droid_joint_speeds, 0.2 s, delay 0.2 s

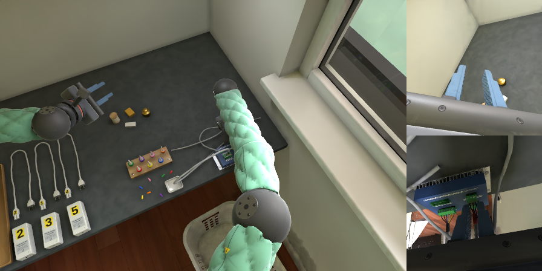R joints 101 16 -133 53 -65 102 -15, 944 -268 826, -45 -40 -80, 66 -75 1, 12. L joints 111 49 -109 116 -146 57 38, 879 177 1063, 90 -11 -41, -38 -65 -66, 30. Torso joints 548. Camera 469 -287 1722, 45 15 -88, 29 -96 -2

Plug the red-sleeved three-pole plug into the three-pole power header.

[0.03, 0.01, 0.01, 0.01, 0.00, 0.03, 0.00, 0.89, 0.00, 0.00, 0.00, 0.00, 0.00, 0.00, 0.00, 0.73, -0.001]
